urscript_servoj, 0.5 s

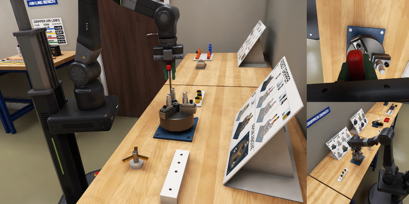R joints 16 23 90 0 67 80, 465 -181 206, 0 0 -100, 100 -10 0, 17. Torso joints 482. Base. Camera 459 -1055 495, -7 91 -41, 100 4 -8
servoj([0.2730, 0.4097, 1.5622, 0.0029, 1.1681, 1.3935])
rq_move(215)
set_torso([0.482])
set_base([0.000, 0.000, 0.0000])

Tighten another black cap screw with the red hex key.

servoj([0.2732, 0.4117, 1.5585, 0.0057, 1.1708, 0.3126])
rq_move(255)
set_base([0.000, 0.000, 0.0001])
